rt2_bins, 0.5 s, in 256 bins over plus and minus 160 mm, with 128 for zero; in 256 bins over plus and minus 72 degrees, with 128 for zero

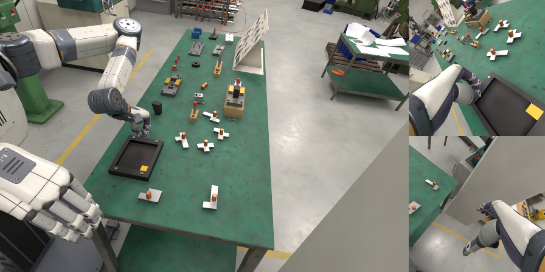R 432 -157 315, 0 0 -100, 100 0 0, 96, tips 15 -12 123, 21 106 124, 4 106 125, -13 107 122, -28 104 102. L 379 283 74, 0 0 -100, -38 -92 1, 0, tips 16 -43 122, 23 -53 125, 6 -54 124, -9 -40 61, -20 -35 60. Camera 659 -319 677, -6 73 -68, 98 17 9

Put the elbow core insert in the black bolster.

0 128 128 128 128 128 128 0 128 128 128 128 128 128 128 128 128 128 128 128 128 128 128 184 96 136 128 128 96 190 128 131 128 128 123 128 128 125 128 127 128 129 128 127 129
